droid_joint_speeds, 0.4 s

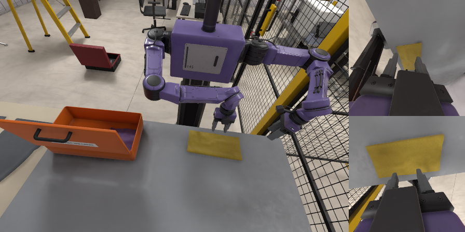R joints 79 -3 87 95 -73 -110 132, 361 134 977, 14 -1 -99, 3 -100 1, 51. L joints 96 97 81 121 -47 -97 121, 383 367 1032, 0 -31 -95, 94 -32 11, 48. Torso joints 836. Base. Camera 858 -63 1657, -62 -5 -78, -14 99 4

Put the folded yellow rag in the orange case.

[-0.23, -0.01, -0.06, -0.19, -0.25, 0.14, -0.15, 0.46, 0.00, 0.00, 0.00, 0.00, 0.00, 0.00, 0.00, 0.49, 0.001, 0.000, 0.000, 0.000]
